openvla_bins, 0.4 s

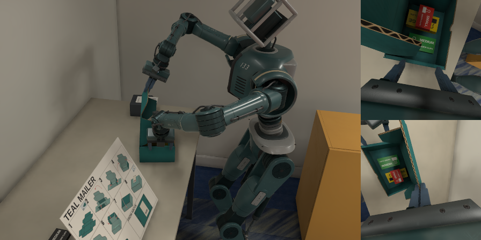R -147 -134 1658, -45 79 42, -89 -37 -26, 2. L -86 116 1614, -6 56 83, 100 0 7, 77. Base. Camera 986, 3 -87 -49

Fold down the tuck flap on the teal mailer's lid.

142 138 136 126 85 203 0 128 128 128 128 128 128 177 128 128 128
